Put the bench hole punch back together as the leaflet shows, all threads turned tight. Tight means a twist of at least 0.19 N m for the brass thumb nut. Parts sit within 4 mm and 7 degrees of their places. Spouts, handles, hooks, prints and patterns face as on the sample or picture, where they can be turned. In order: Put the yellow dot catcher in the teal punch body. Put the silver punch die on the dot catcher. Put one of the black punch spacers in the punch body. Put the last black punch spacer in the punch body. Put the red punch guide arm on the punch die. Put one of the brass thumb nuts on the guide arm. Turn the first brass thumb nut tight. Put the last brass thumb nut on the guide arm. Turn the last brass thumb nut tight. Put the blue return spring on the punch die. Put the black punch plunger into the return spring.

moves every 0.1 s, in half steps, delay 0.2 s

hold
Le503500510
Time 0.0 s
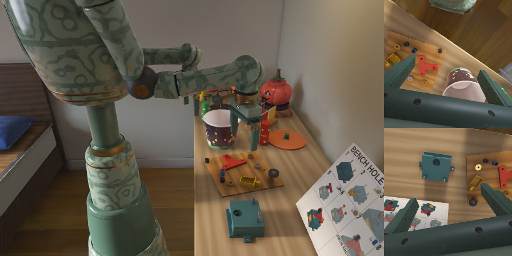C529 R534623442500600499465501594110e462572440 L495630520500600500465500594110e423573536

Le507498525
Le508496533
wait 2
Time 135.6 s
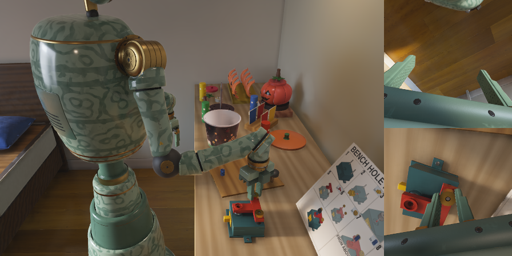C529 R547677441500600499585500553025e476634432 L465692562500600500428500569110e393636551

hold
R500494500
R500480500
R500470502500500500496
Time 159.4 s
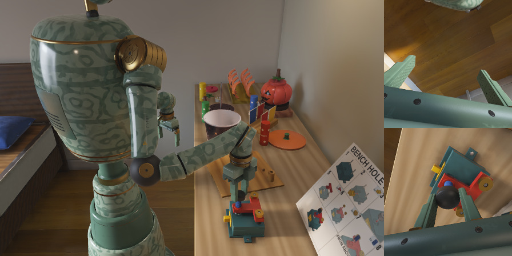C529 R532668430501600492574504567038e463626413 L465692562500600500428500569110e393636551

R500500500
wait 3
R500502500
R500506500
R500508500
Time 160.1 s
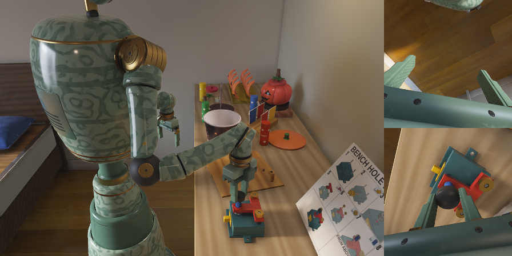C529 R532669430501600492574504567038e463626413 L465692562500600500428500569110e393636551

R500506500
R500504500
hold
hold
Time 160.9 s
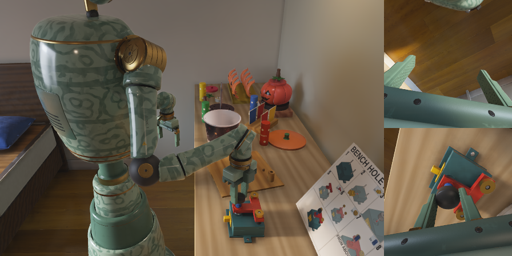C529 R532670430501600492574504567041e462626414 L465692562500600500428500569110e393636551

R500498500
R500488500e502502502
R500474500
R498446500
R492424499502500500521e521454440
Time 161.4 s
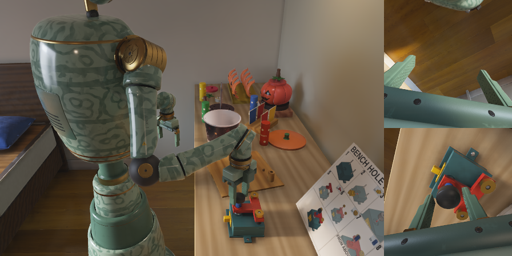C529 R532670430501600492574504567049e463626414 L465692562500600500428500569110e393636551

R470412500506500501500e508424412
R449414502510500501500e490410410
R449436504510500503500e481434441
R463460504508500503500
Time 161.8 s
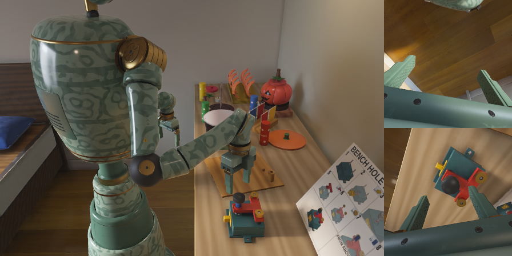C529 R530658431502600493574503567070e465617402 L465692562500600500428500569110e393636551

R482482502
hold
hold
hold
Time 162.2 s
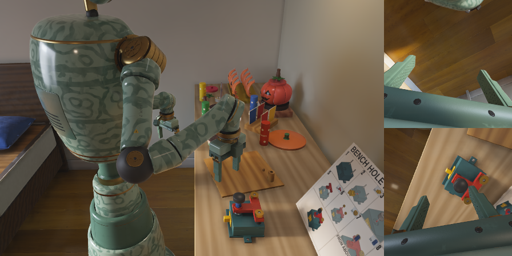C529 R521646431501600499574500567070e461608394 L465692562500600500428500569110e393636551

hold
hold
hold
hold
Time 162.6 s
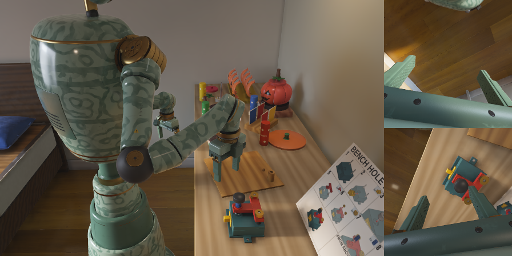C529 R521646431500600499574500567070e461608394 L465692562500600500428500569110e393636551

hold
hold
hold
hold
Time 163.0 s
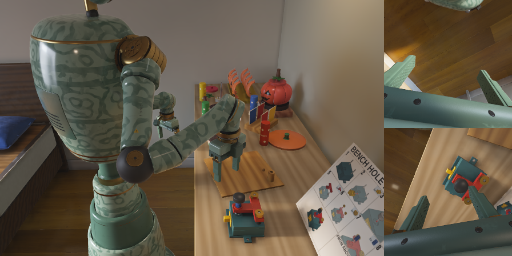C529 R521646431500600499574500567070e461608394 L465692562500600500428500569110e393636551

done
